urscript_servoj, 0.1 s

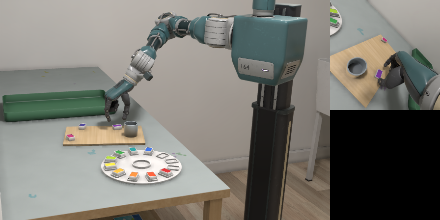R joints 94 111 -120 133 34 -53 67, 337 -410 54, 0 0 -100, 91 -42 0, 27, tips 15 18 125, 15 76 126, 6 43 74, -10 40 66, -21 39 60. Torso joints 690. Base. Camera 1490 767 601, -74 -61 -30, -64 77 3
servoj([1.6408, 1.9438, -2.0892, 2.3274, 0.6006, -0.9219, 1.1773])
rq_move(184)
set_thumb([0.015, 0.018, 0.125])
set_index([0.015, 0.076, 0.126])
set_middle([0.006, 0.043, 0.074])
set_ring([-0.010, 0.040, 0.066])
set_little([-0.021, 0.039, 0.060])
set_torso([0.690])
set_base([0.000, 0.000, 0.0000])

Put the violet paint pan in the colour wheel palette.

servoj([1.6389, 1.9419, -2.0959, 2.3251, 0.5938, -0.9145, 1.1797])
set_base([0.000, 0.000, -0.0001])
